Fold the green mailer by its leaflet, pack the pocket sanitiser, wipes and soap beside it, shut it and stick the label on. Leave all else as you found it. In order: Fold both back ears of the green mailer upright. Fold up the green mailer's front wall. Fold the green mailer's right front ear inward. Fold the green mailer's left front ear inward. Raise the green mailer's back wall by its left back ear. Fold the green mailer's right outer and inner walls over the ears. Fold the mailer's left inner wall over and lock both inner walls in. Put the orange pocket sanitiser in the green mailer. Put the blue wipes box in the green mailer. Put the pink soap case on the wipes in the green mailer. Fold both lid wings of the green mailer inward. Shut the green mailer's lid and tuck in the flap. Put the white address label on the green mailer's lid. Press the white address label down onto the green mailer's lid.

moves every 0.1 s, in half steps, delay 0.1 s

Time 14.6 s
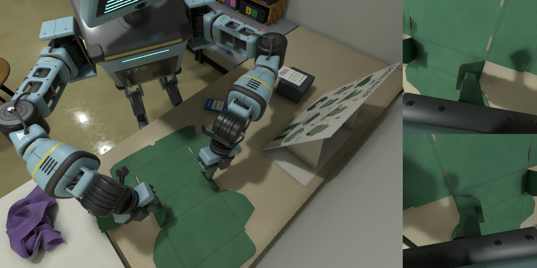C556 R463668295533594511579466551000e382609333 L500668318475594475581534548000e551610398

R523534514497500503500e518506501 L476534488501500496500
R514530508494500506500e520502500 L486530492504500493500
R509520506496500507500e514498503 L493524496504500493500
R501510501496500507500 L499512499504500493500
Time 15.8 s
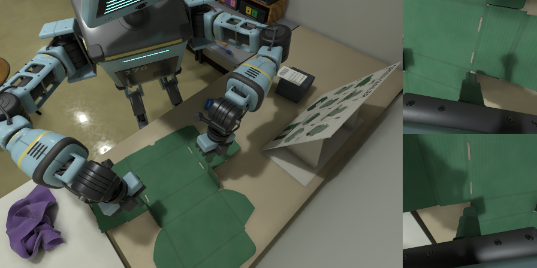C556 R444663304518598506561484578000e368601334 L494663333473596491582527551000e554604401

R439500580497442506500e431494514 L385530464517504525500
R446500582497442506500e441494515 L393536455516502521500
R462500588496442504500e456490513 L420550465510502515500
R478502595494442506500 L452562478506500511500
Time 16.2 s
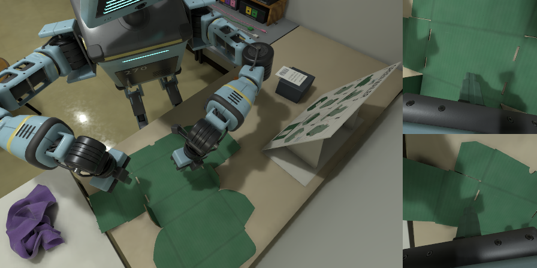C556 R434663322511599509523489597000e355599337 L474673325460592502578533552000e538614389

R492502598494444506500 L480550489
R499504599497444506500 L496530496
R500506598497444506500e514492497 L501518499
R503512595497444506500e525492494
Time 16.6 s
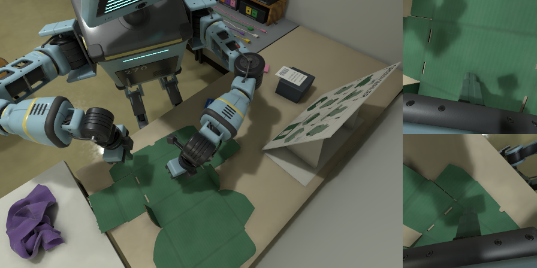C556 R433664341504600508486493599000e355598338 L473676324458591502578535553000e535618387

R512522592496442504500e542492491
R517536583496446504500e555504486
R515558553497462503500e551524485
R512572522500480503500e535536487
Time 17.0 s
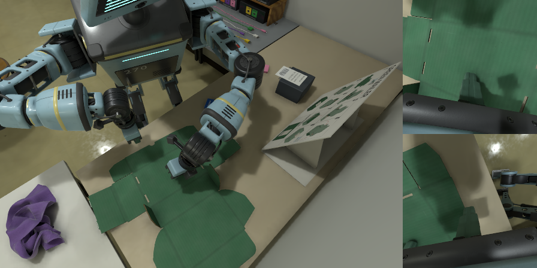C556 R436672358498600504450495587000e365599335 L473676324458591502577535553000e535618387

R510548501501492501500
R508516489500498500500
R511502483
R510502484
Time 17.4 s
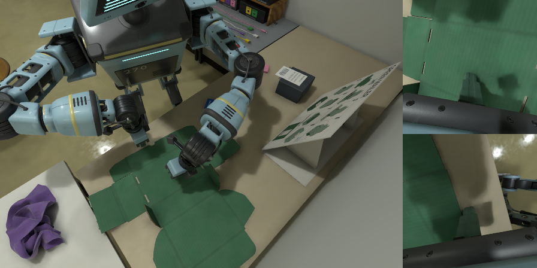C556 R438678358497600504447495585000e368603334 L473676324458591502578535553000e535618387

R507502487
hold
hold
R503492491
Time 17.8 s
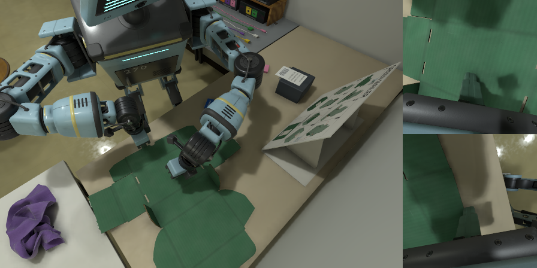C556 R438678357497600505447494585000e368603334 L473676324458591502577535553000e535618387

R504482490
R505474489500500500500 L500518500
R508470489503500500500
R510468487504502501500
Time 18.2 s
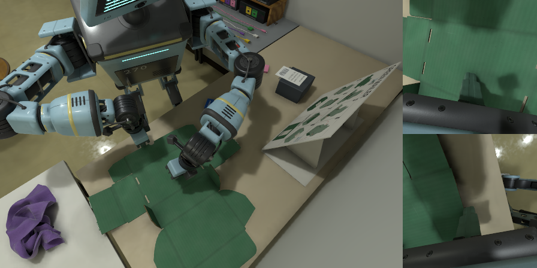C556 R439674356496600506447492584000e368601334 L473676324458591501577535553000e535618387

R510468484506502503500
R511472483507500504500
R507482484
R486514497490502493500e475496503
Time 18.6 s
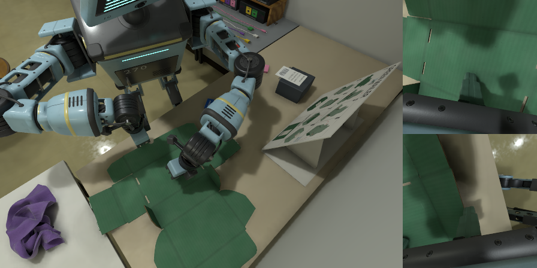C556 R440669354493599510447488584000e369599334 L473676323458591501577535553000e535618387

R463544506480502486500e455504506
R459546502481500488500
R470534491489500492500
R488518483491500494500
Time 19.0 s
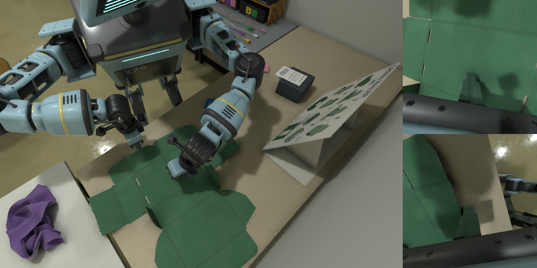C556 R433677354501600499447501585000e360601336 L473676323458591501577535553000e535618387

R503502483491500494500
R507484487483500489500
R508468486473500485500
R512456479473500485500
